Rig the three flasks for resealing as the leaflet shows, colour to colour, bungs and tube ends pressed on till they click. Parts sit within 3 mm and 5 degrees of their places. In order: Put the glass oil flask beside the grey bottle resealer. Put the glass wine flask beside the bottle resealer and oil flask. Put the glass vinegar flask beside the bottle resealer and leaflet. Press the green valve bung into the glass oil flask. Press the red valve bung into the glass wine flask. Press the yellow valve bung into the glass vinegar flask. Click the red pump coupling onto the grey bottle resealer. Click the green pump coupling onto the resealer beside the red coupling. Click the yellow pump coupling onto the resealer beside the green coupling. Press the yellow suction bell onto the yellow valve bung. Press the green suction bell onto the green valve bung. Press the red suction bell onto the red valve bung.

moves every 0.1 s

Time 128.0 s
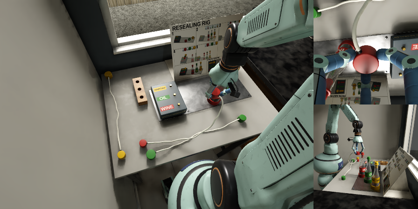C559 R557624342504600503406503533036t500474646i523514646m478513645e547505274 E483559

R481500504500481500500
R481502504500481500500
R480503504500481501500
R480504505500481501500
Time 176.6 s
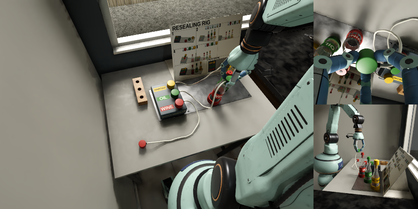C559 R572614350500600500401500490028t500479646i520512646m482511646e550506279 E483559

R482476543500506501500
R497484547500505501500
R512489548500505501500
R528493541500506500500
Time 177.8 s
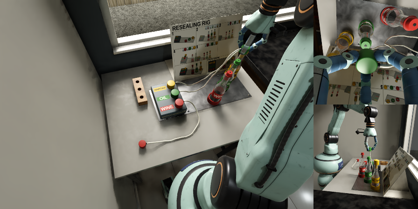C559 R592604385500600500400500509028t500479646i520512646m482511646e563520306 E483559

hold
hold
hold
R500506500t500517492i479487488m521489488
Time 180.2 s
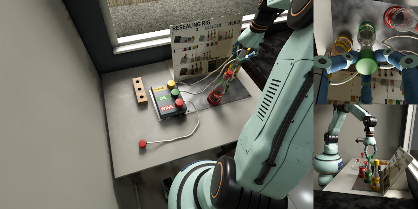C559 R593620385500600500401500511026t500480646i520511645m483511645e564523311 E483559

R500498500
R499493500
R500493500
hold
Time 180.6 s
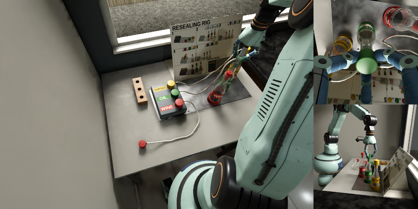C559 R593618385500600500401500511026t500480646i520511645m483511645e564523310 E483559

R500499500
hold
hold
R500501500
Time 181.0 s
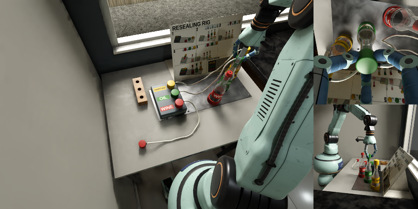C559 R593618385500600500401500511026t500480646i520511645m483511645e564523310 E483559

R500504500
R500505500
R500504500t500518491i477487487m521487487
R500501499t500506498i491495497m508495497
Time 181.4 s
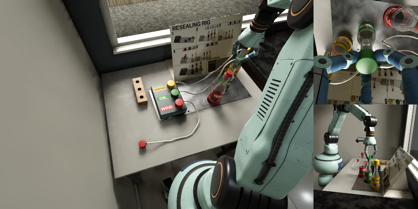C559 R593620385500600500401500511027t500479646i520511645m483511645e564523310 E483559

R500500499t500499500i501500500m499500500
Rt500497500i503502500m498502500
Rt500496500i504502500m497503500
Rt500491499i507505500m492505500
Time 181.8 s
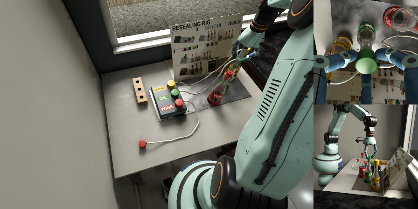C559 R593620385500600500401500511035t500475646i524513646m480513645e564523310 E483559

Rt500492500i505504501m492504501
Ri503502501
R500499500
R500492500
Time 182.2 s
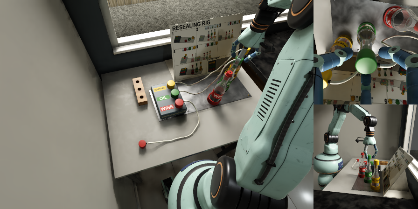C559 R593619385500600500401500511048t500468646i528516647m473516646e564523310 E483559

R499484500500501500500t500494501i504503500m495502501
R496480496500504500500
R490482491500508500500t500496500m496502500
R482487483500513500500i502501500
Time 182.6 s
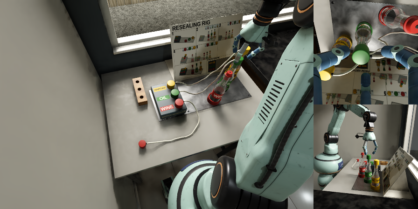C559 R590612382500600500402500519058t500463647i532519647m468518647e562520306 E483559

R474492476500517500500
R470496473500519500500
R469499473500520501500
R469502474500519501500
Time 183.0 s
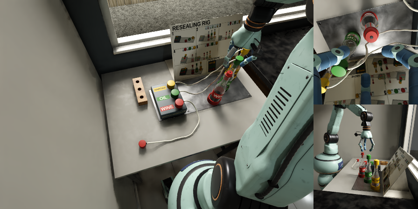C559 R577610371500600501412500547059t500463646i532519647m468519647e556513295 E483559

R470503474500519500500
R470505474499519500500
R469507474499519501500
R470509476500519501500
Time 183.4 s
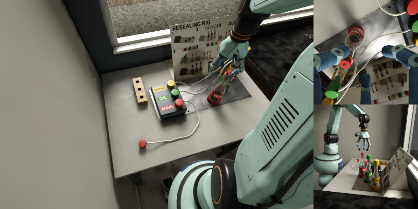C559 R565612361500600500426500567059t500463646i532519647m468519647e550508285 E483559

R470510476500519501500
R470512476500519501500
R470514477500519501500
R469515478499519501500
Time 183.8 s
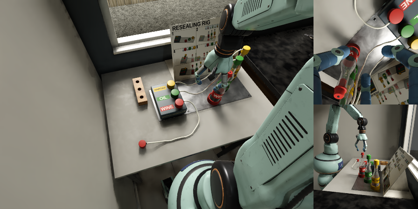C559 R550618349500600501452500588059t500463646i532519647m468519647e547506278 E483559

R470516479499519501500
R471517479500519500500
R470518479500519500500
R470519479500519501500
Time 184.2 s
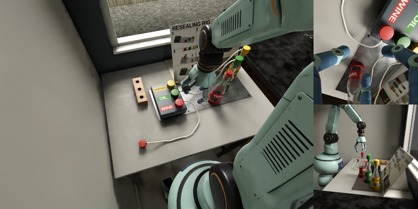C559 R539625341501600500475500597059t500463646i532519647m468519647e544505275 E483559

R471519480500519501500
R472519480500519501500
R471519479500519501500
R470519479500520501500
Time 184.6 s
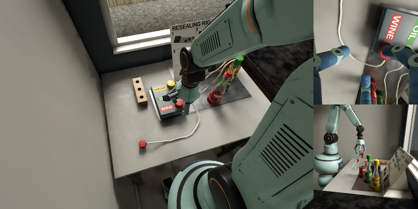C559 R526633332501600500504500600059t500463646i532519647m468519647e542506276 E483559

R470519479500520501500
R471518479500519501500
R470518479500519501500
R470517479500519501500
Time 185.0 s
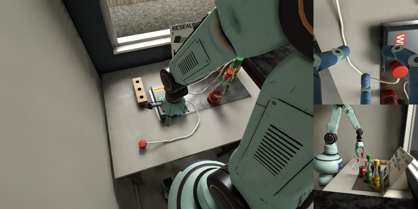C559 R512643321501600500536499593059t500463646i532519647m468519647e537507279 E483559

R470517479500519501500
R470517479500519502500
R470517478499520502500
R471517478499519501500
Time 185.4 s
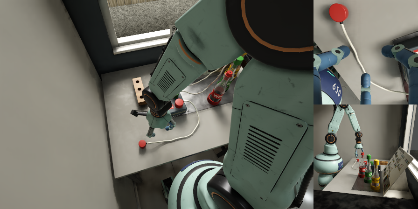C559 R500649313500600500559500581059t500463646i532519647m468519647e528510283 E483559

R470517479500519501500
R470517479500519501500
R471517480499519501500
R476515483499516501500
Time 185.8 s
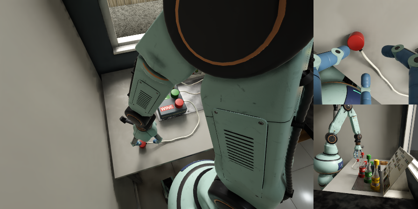C559 R486657303500600500581500559059t500463646i532519647m468519647e517514285 E483559

R483510488500511501500
R492505494500505501500
R497502498
hold
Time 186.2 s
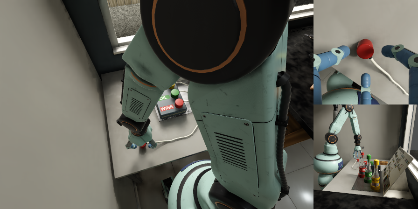C559 R483659300500600500585500553059t500463646i532519647m468519647e512516285 E483559

R500500500500500500500
hold
hold
R499505500500503500500t500505500i495497500m504498500
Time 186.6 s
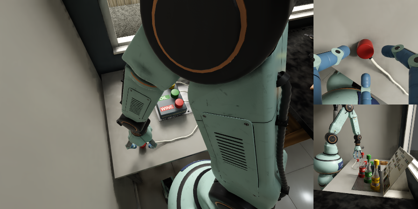C559 R483659300500600500585500553059t500463646i532519647m468519647e512516285 E483559

R498510500500506500500
R498515500500506500500t500505500i495497500m504497500
R499517500500505500500t500501499i497498499
R499516500t500505499i493496498m507496498
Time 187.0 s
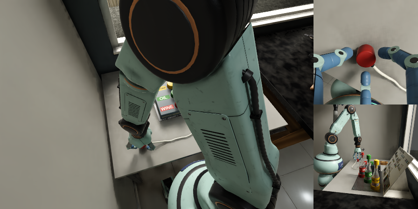C559 R482665300500600500589500546048t500468646i527516647m472516647e507520289 E483559

R499512500t500504500i496497500m504498500
R500507500t500503501i497498501m504498501
Rt500503501i497499501m503499501
Rt500504500i496498500m504498500
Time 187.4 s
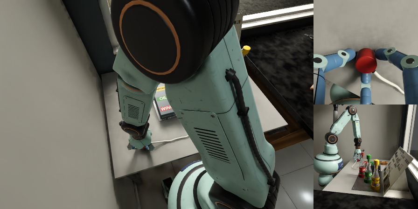C559 R482669300500600500589500545036t500473647i522513647m477513647e504522291 E483559

Rt500505500i495497500m505497500
Rt500505500i495497500m505497500
Rt500502500i499500500m502499500
Rt500504498i494497497m506497497
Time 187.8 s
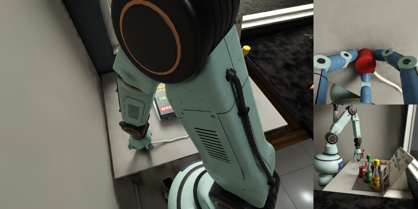C559 R482669300500600500589500545031t500476647i520511647m480512647e504522291 E483559

Rt500509496i487493494m512493494
R500497500t500514493i481489489m519489489
R500489500500499500500t500514494
R502483501500496500500
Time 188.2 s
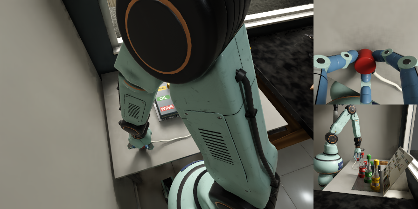C559 R482667300500600500589500546027t500478646i518510646m481511646e506521289 E483559

R506479504500489500500
R510479507500483500500
R514481510500481500500
R517484512500481499500
